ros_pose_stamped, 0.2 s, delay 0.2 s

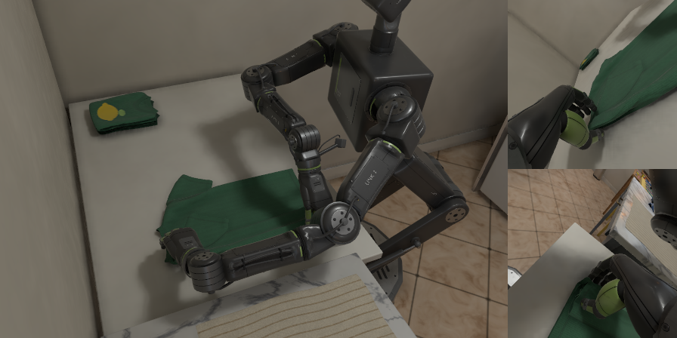R 232 256 26, 2 -9 -100, -21 97 -10, 36, tips 15 20 125, 21 72 126, 5 72 126, -14 73 123, -28 74 111. L 594 332 25, 23 -33 -92, -19 91 -38, 36, tips 15 -22 125, 21 -72 126, 4 -73 126, -13 -72 122, -28 -75 110. Base. Camera 557 1024 899, -14 -74 -66, -99 17 2
right_pose: {position: {x: 0.2321, y: 0.2563, z: 0.0257}, orientation: {x: -0.107, y: 0.993, z: -0.048, w: 0.004}}
right_gripper: {position: 0.0364}
right_thumb: {thumb_x: 0.0149, thumb_y: 0.0204, thumb_z: 0.1247}
right_index: {index_x: 0.0208, index_y: 0.0718, index_z: 0.1262}
right_middle: {middle_x: 0.0046, middle_y: 0.0718, middle_z: 0.1262}
right_ring: {ring_x: -0.0136, ring_y: 0.0732, ring_z: 0.1228}
right_little: {little_x: -0.0284, little_y: 0.0744, little_z: 0.1106}
left_pose: {position: {x: 0.5942, y: 0.3317, z: 0.0251}, orientation: {x: -0.118, y: 0.971, z: -0.182, w: 0.098}}
left_gripper: {position: 0.0361}
left_thumb: {thumb_x: 0.0153, thumb_y: -0.0215, thumb_z: 0.1245}
left_index: {index_x: 0.0207, index_y: -0.0723, index_z: 0.1263}
left_middle: {middle_x: 0.0036, middle_y: -0.0729, middle_z: 0.1256}
left_ring: {ring_x: -0.0134, ring_y: -0.0721, ring_z: 0.1224}
left_little: {little_x: -0.0284, little_y: -0.0751, little_z: 0.1097}
base: {forward: 0.0000, left: 0.0000, turn_left: 0.000}

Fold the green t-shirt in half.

right_pose: {position: {x: 0.2304, y: 0.2652, z: 0.0256}, orientation: {x: -0.107, y: 0.993, z: -0.048, w: 0.004}}
right_gripper: {position: 0.0456}
right_thumb: {thumb_x: 0.0149, thumb_y: 0.0166, thumb_z: 0.1246}
right_index: {index_x: 0.0212, index_y: 0.0770, index_z: 0.1257}
right_middle: {middle_x: 0.0040, middle_y: 0.0768, middle_z: 0.1254}
right_ring: {ring_x: -0.0127, ring_y: 0.0773, ring_z: 0.1215}
right_little: {little_x: -0.0275, little_y: 0.0795, little_z: 0.1091}
left_pose: {position: {x: 0.5924, y: 0.3407, z: 0.0254}, orientation: {x: -0.118, y: 0.972, z: -0.178, w: 0.097}}
left_gripper: {position: 0.0467}
left_thumb: {thumb_x: 0.0151, thumb_y: -0.0147, thumb_z: 0.1243}
left_index: {index_x: 0.0214, index_y: -0.0767, index_z: 0.1258}
left_middle: {middle_x: 0.0041, middle_y: -0.0770, middle_z: 0.1251}
left_ring: {ring_x: -0.0125, ring_y: -0.0778, ring_z: 0.1214}
left_little: {little_x: -0.0278, little_y: -0.0794, little_z: 0.1090}
